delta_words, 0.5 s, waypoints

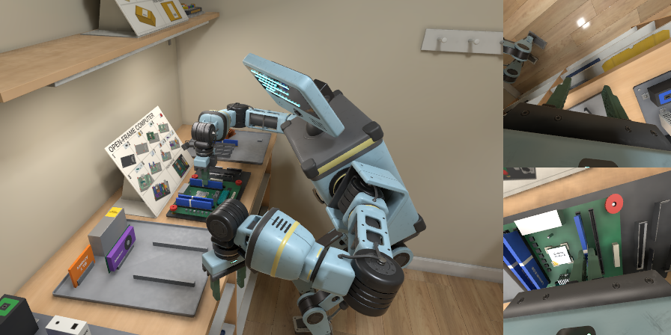R -166 726 1161, -1 100 0, 21 0 98, 5. L -44 674 590, -1 100 0, -82 -1 -57, 58. Base. Camera 786, 1 50 87, 100 -2 0

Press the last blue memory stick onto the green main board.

R up 5 open 15 L right 0 B500500500
